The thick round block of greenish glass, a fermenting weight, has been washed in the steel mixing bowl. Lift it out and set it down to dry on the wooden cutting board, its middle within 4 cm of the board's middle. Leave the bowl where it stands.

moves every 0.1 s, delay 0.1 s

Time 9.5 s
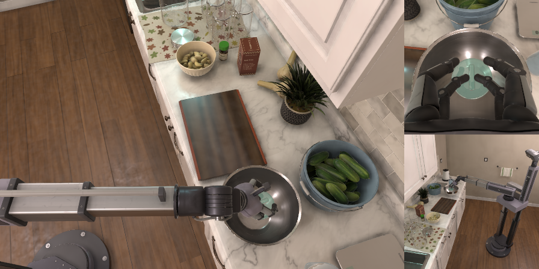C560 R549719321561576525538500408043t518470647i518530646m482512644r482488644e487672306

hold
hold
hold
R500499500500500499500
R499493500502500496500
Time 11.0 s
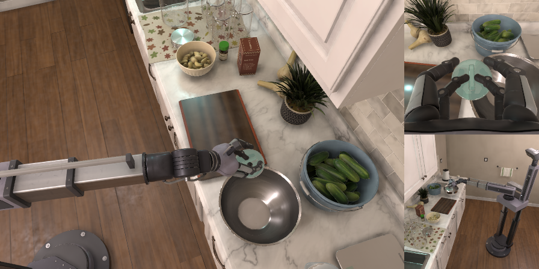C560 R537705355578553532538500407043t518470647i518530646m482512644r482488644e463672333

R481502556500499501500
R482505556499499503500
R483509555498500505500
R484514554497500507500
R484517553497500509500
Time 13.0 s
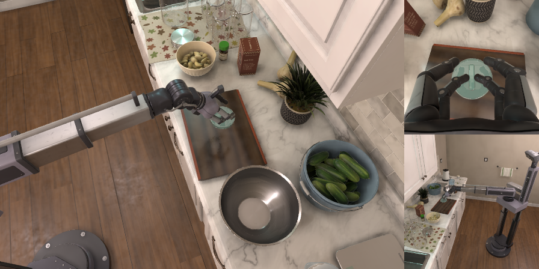C560 R522727406562574526538500408043t518470647i518530646m482512644r482488644e461681379

R500527499e500524501
R499526499e500523500
R499526500e500523501
R500525500e499523501
R500520500e497523500
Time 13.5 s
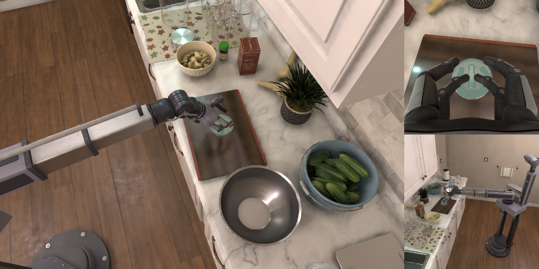C560 R522739406562574526538500408043t518470647i518530646m482512644r482488644e461694379

R499512500e497515500
Re498506500
R500500500
hold
hold
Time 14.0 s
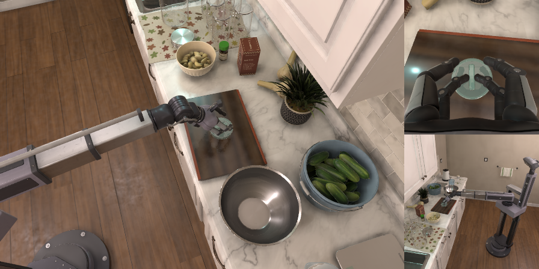C560 R522743406563573526538500408043t518470647i518530646m482512644r482488644e461698379

Rm500509500r500491500
Rm500507498r500493498
Rm500508498r500492498
R500500500m500511500r500489500
Rm500514503r500486503
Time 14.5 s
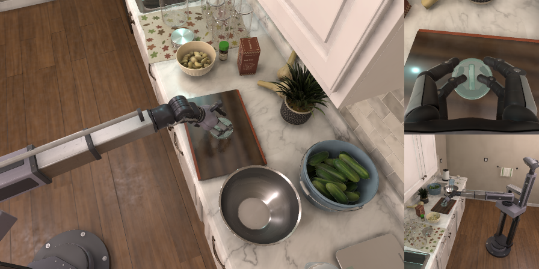C560 R522743406563573526538500408043t518470647i518530646m482521642r482479643e461698379

Rm500510503r500489503
Rm500506503r500494503
hold
Rm500500501r500500501
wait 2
R499495499501500496500t500494500i500506500m500505500r500496500
R496488499503500492500t500489500i500511500m500510500r500490500
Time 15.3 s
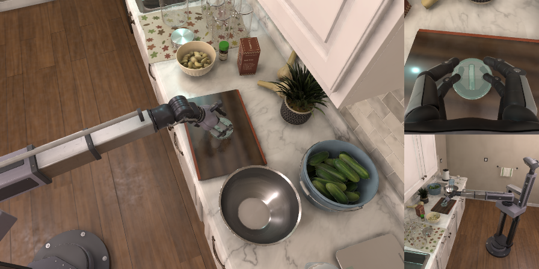C560 R522743406563573526538500408043t518470647i518530646m482531646r482469647e460698378

R490481496505500488500t500490500r500491500
R483477493505500486500
R474476489505500486500i500503500
R465478486505500487500
R460483484504500490500
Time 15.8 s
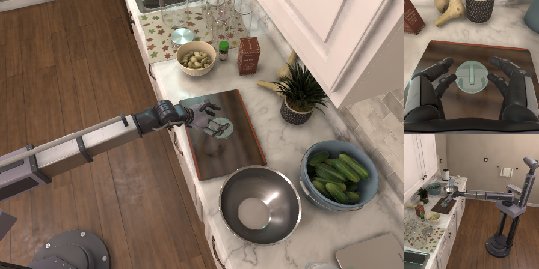C560 R512731402578554532538499408065t518459647i518541646m482541646r482460647e442698371

R458488483503500494500
R466493486502500497500
R475497490
R487499495
hold
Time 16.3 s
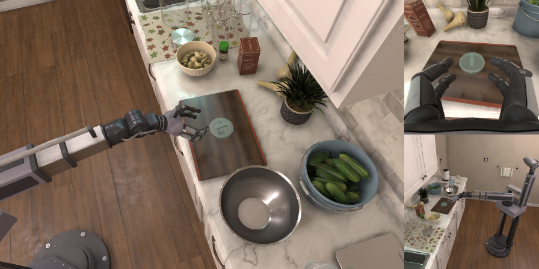C560 R496727396581548534538500408065t518459647i518541646m482541646r482459647e424698363

hold
hold
hold
hold
hold
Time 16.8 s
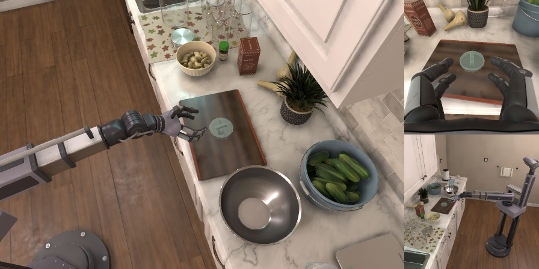C560 R496728396581548534538500408065t518459647i518541646m482541646r482459647e424698363

hold
hold
hold
hold
hold
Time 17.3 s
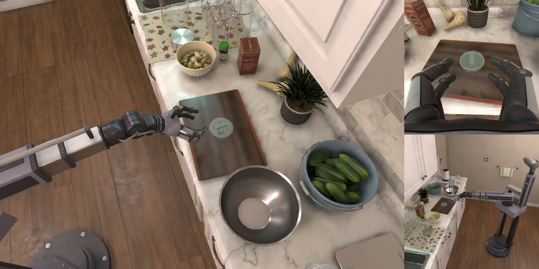C560 R496728396581548534538500408065t518459647i518541646m482541646r482459647e424698363

done
